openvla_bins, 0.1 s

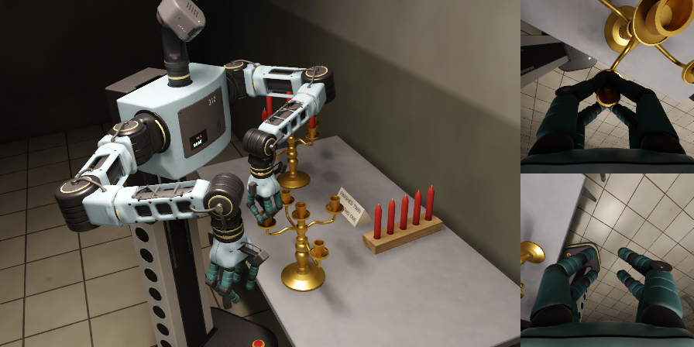R -50 232 1094, 7 86 50, -62 43 -65, 28, tips 19 -22 131, 19 22 131, -19 22 131, -19 -23 131. L 15 115 1458, 7 86 50, 74 29 -61, 0, tips 20 5 130, 19 -6 130, -19 -3 129, -19 2 129. Base. Camera 1828, -7 -87 -50

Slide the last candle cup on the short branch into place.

128 128 128 128 128 128 64 128 128 128 128 128 128 128 128 128 128 128 128 128 128 129 127 130 130 0 128 128 128 128 128 128 128 128 128 128 128 128 128 128 128
